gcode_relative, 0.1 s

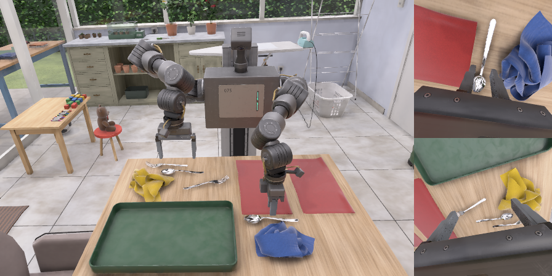R 560 -248 198, 0 0 -100, 0 -100 0, 110. L 683 82 60, 0 0 -100, 100 3 0, 30. Base. Camera 1459 -66 756, -88 -7 -48, -6 100 -4

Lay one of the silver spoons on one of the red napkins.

T2 G91 G1 X0.6 Y-0.4 Z-7.1 A0.0 B0.0 C0.0 S28.9
